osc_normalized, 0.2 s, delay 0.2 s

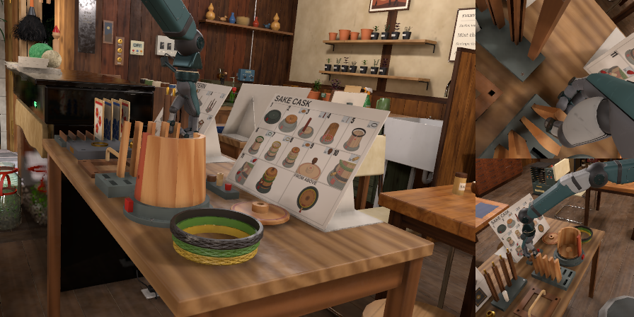R 483 465 149, -57 -18 -80, 76 24 -60, 5, tips 18 53 119, 23 72 99, 5 74 105. Base. Camera 360 -691 323, 26 94 -20, 96 -25 9

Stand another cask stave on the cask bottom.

[0.011, -0.019, 0.140, 0.001, -0.001, -0.056, 1.00, 0.000, 0.000, 0.000, 0.000, 0.000, 0.000, 0.000, 0.000, 0.000, 0.000, 0.000, 0.000]
